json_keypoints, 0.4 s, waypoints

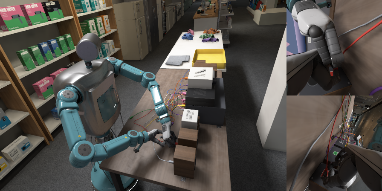R 549 -91 61, 90 6 -43, -6 100 0, 22, tips 17 21 107, 17 72 108, 6 44 74. L 601 -91 41, 63 -3 -78, 4 100 0, 1, tips 19 -34 107, 19 -57 109, 6 -45 63. Base. Camera 739 -779 830, -34 78 -52, 94 33 -12
{"right": {"points": [441.5, -98.1, 113.2, 550.7, -112.3, 61.0, 548.1, -70.4, 61.1], "thumb": [16.7, 20.8, 106.6], "index": [16.7, 71.9, 107.6], "middle": [6.4, 43.8, 74.3]}, "left": {"points": [525.8, -88.0, 134.6, 601.6, -80.8, 41.3, 600.7, -102.0, 41.3], "thumb": [18.6, -34.5, 106.8], "index": [18.8, -56.6, 108.5], "middle": [6.4, -44.6, 62.7]}, "base": [0.0, 0.0, 0.000]}

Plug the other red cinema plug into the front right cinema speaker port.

{"right": {"points": [468.3, -95.4, 95.8, 577.1, -106.1, 43.1, 574.7, -70.6, 43.1], "thumb": [17.0, 24.5, 106.6], "index": [18.0, 64.0, 107.7], "middle": [6.1, 43.2, 75.1]}, "left": {"points": [527.5, -87.6, 134.2, 603.5, -80.8, 41.0, 602.6, -100.9, 41.0], "thumb": [20.9, -61.0, 87.1], "index": [24.6, -30.9, 86.6], "middle": [6.5, -44.7, 62.7]}, "base": [0.0, 0.2, 0.000]}
